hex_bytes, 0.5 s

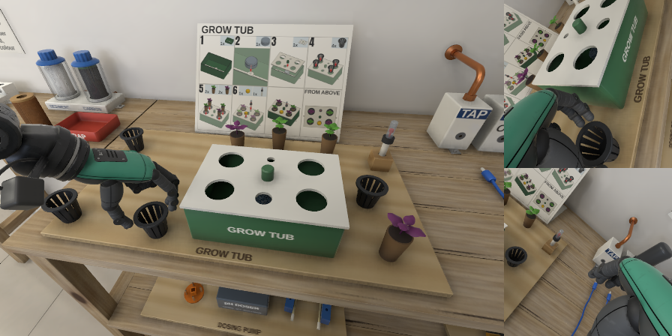R 358 98 191, 0 100 0, 10 0 100, 96, tips 15 -12 123, 21 106 124, 4 106 125, -13 107 122, -28 104 102. L -181 320 277, 2 100 2, -83 3 -56, 57, tips 15 -11 124, 24 -83 125, 6 -84 126, -10 -40 66, -21 -39 59. Base. Head 6 29. Camera 389, -1 63 77, 100 2 0

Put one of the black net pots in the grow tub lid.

80080080080080080000080080080080080080080080080080080080080080080080080180F8008008009B880D7B58027FB82C8017FF82E7F58007F97DF7FD7FA7DF800800800800800
